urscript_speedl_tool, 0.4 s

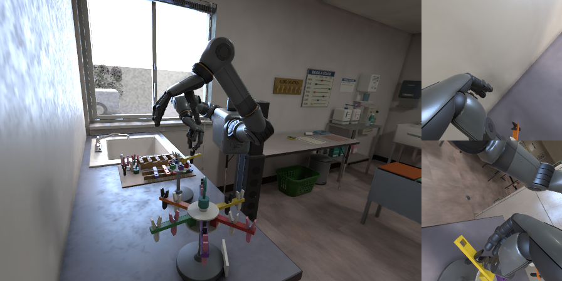R -65 308 936, -13 96 -24, 86 -1 -52, 10, tips 17 33 123, 25 60 125, 6 59 124, -14 43 56. L -88 121 600, 0 100 0, 97 0 25, 96, tips 17 13 122, 29 -106 123, 6 -107 125, -18 -107 121. Base. Camera 535, 2 28 96, 100 -6 0

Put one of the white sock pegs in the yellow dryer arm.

speedl(in_tool([0.119, -0.156, 0.000, -0.19, -0.01, -0.99]), a=5) # right
rq_move(197) # right
set_thumb([0.000, -0.007, 0.000]) # right
set_index([0.000, 0.007, 0.000]) # right
set_middle([0.000, 0.009, 0.000]) # right
set_ring([0.000, -0.005, 0.020]) # right
speedl(in_tool([0.000, 0.000, 0.000, 0.00, 0.00, 0.00]), a=5) # left
rq_move(0) # left
set_thumb([0.000, 0.000, 0.000]) # left
set_index([0.000, 0.000, 0.000]) # left
set_middle([0.000, 0.000, 0.000]) # left
set_ring([0.000, 0.000, 0.000]) # left
set_base([0.000, 0.000, 0.000])
